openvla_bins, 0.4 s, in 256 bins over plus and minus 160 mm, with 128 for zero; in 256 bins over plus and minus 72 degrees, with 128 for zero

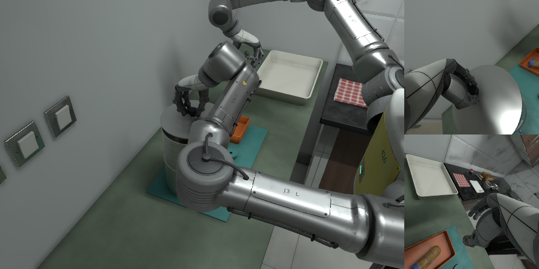R 159 -264 1204, -1 76 65, 98 -13 16, 52, tips 13 17 134, 26 85 135, 7 85 135, -11 43 71. L -29 -74 992, -4 78 62, 83 37 -41, 22, tips 15 -31 134, 26 -69 136, 6 -69 136, -11 -63 131. Base. Camera 1775, 1 -76 -65

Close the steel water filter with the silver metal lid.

128 128 127 128 128 128 127 128 128 128 128 128 128 128 128 128 128 128 128 128 133 135 127 128 128 17 128 128 128 128 128 128 128 128 128 128 128 128 128 128 128
